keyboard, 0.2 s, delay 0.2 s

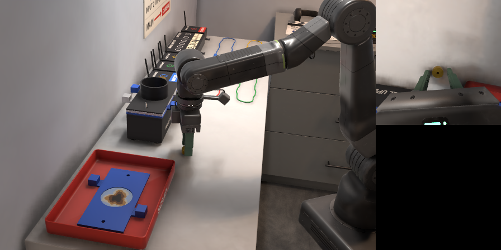R 27 607 983, 1 100 0, 11 0 -99, 44. Base. Camera 1483, 2 48 88, 100 -5 0

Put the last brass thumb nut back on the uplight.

-
